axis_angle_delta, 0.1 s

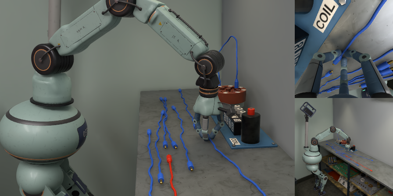R 520 -227 15, -1 13 -99, -98 -18 -1, 12, tips 0 -16 147, 9 5 146, -13 8 146. Base. Camera 331 -1282 432, 0 97 -25, 100 -1 -5

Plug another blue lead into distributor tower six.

position: 0.0 0.1 -0.2; rotation: 0.79 0.62 -0.02 0.2; gripper: 1.0; thumb: 0.0 -0.1 0.0; index: -0.3 -0.2 0.1; middle: 0.0 0.0 0.0
